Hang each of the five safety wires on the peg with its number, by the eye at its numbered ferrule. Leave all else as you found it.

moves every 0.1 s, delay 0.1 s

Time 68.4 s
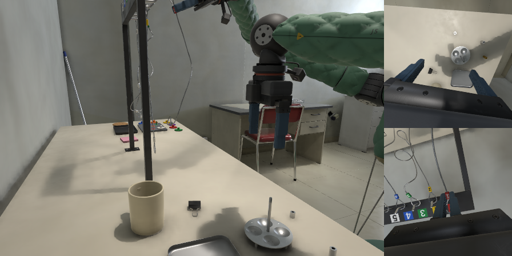C513 R485456445414539468535501406009e592469570 L540539381500600500519500402110e644498310

hold
hold
hold
hold
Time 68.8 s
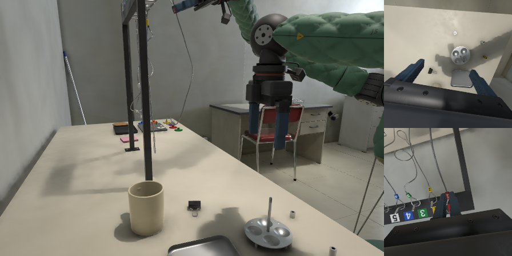C513 R485456445414539468535501406009e592469570 L540539381500600500519500402110e644498310

hold
hold
hold
hold
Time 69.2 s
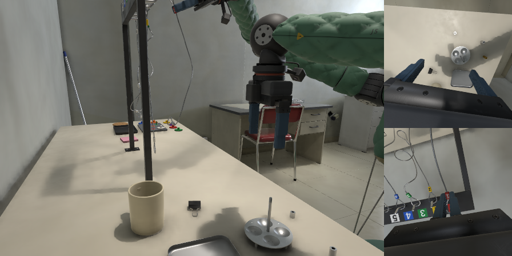C513 R485456445414539468535501406009e592469570 L540539381500600500519500402110e644498310

hold
R491500498499500500500
R481503494
R478508492
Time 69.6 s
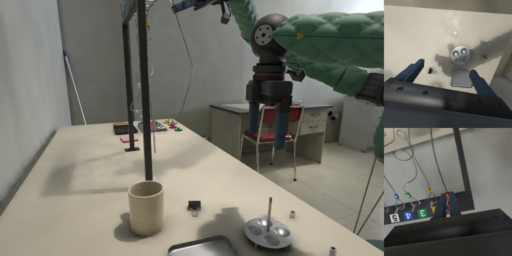C513 R483456444414539468535500406009e591470567 L540539381500600500519500402110e644498310

R481510493
R485510495e491509483
R487508496e492508484
R489505496e493508484
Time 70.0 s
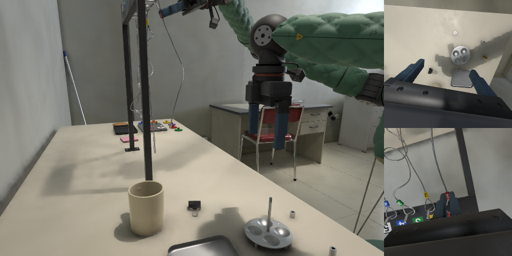C513 R474461441414539468535500406009e588472562 L540539381500600500519500402110e644498310

R492503497500500500514
R496501499
hold
hold
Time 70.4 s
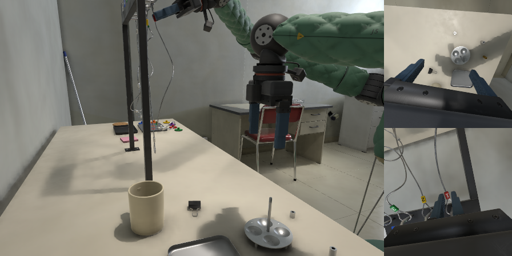C513 R471463440414539468535500406023e587473560 L540539381500600500519500402110e644498310

hold
hold
hold
R501498501
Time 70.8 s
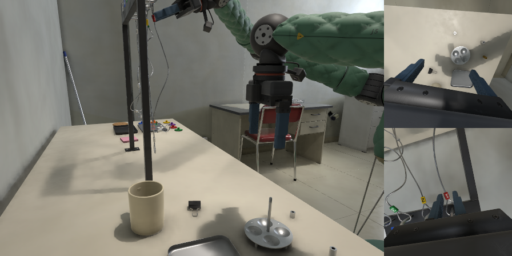C513 R471463440414539468535500406023e587473560 L540539381500600500519500402110e644498310

hold
hold
hold
hold
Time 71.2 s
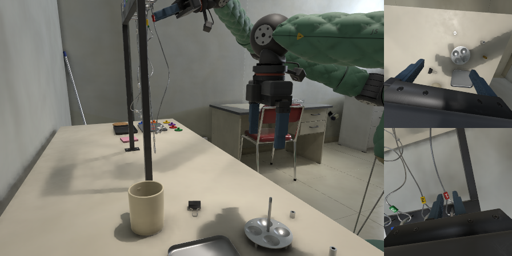C513 R471463440414539468535500406023e587473560 L540539381500600500519500402110e644498310

R503498502500500500510
R512496506
R523493510499500500540
R535489515499500500540e506499520
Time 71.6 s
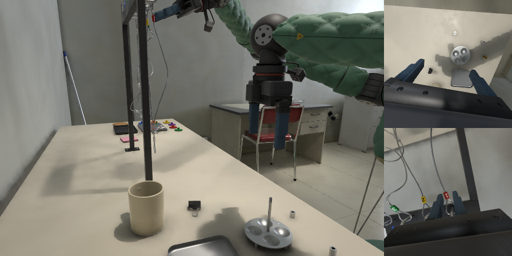C513 R474462441414539468535500406035e589472564 L540539381500600500519500402110e644498310

R542488517500499500540e509496524
R545487518500500500540e510496524 L501498501
R545488518500500500526e510498523
R537491514e508499518
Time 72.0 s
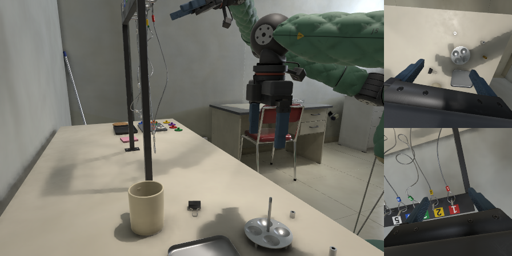C513 R491458448414538467535499406110e594469577 L540539381500600500519500402110e644498310

R529492511
R516496506
L501499500
hold
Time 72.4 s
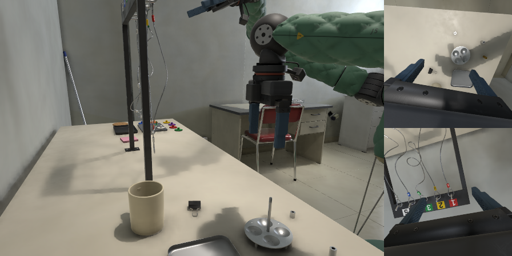C513 R501456452414538467535499407110e597468581 L540539381500600500519500402110e644498310

hold
R502497501
hold
R502497500 L501498501
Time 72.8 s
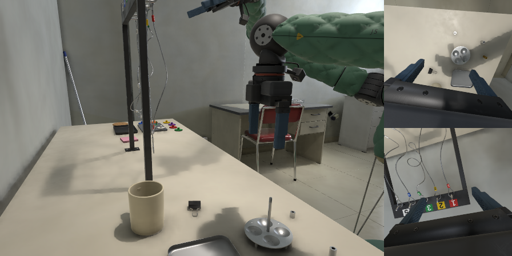C513 R501455452414539467535499406110e597468582 L540539381500600500519500402110e644498310

R502497500
hold
hold
hold
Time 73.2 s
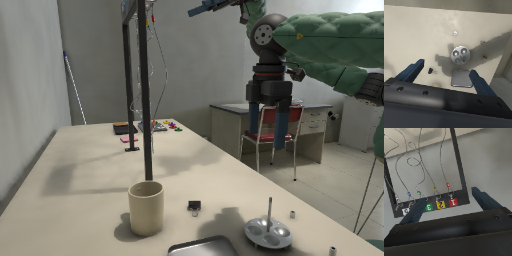C513 R501455451414539467535499407110e597468581 L540539381500600500519500402110e644498310

hold
hold
hold
hold
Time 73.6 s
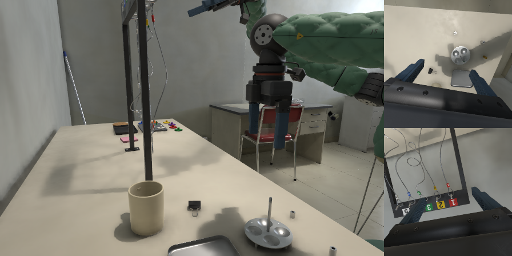C513 R501455451414539467535499407110e597468581 L540539381500600500519500402110e644498310

hold
hold
hold
hold
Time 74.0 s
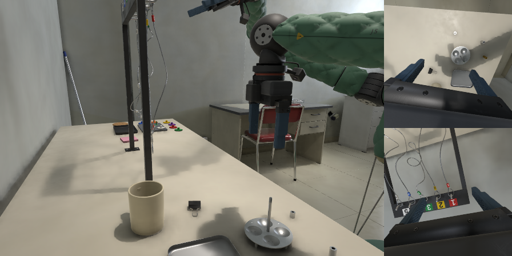C513 R501455451414539467535499407110e597468581 L540539381500600500519500402110e644498310

hold
hold
hold
hold
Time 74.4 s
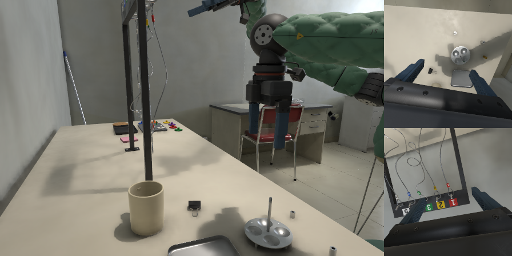C513 R501455451414539467535499407110e597468581 L540539381500600500519500402110e644498310

done
